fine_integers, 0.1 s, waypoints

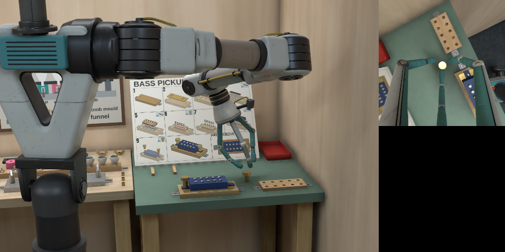R 524 -411 62, -1 -38 -93, -74 62 -24, 35, tips 0 -24 200, 20 12 199, -21 12 199. Base. Camera -1154 -473 653, 95 13 -27, 13 -99 -3
52397,-41086,6177,11909,-26741,5184,3526,0,-2450,19953,2039,1173,19904,-2098,1179,19928,0,0,0

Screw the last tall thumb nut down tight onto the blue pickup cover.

52558,-40908,6012,18204,-23878,2468,3499,0,-2331,19885,2048,1168,19906,-2015,1110,19930,0,-25,0
